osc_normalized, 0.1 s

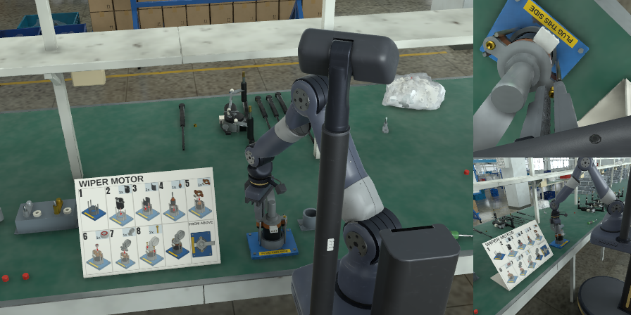R 430 215 132, 0 0 -100, -82 58 0, 8. Base. Camera -940 446 1200, 84 -10 -53, -13 -99 -2

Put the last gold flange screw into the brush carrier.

[0.000, 0.001, -0.015, 0.000, 0.000, 0.000, 1.00, 0.000, 0.000, 0.000]
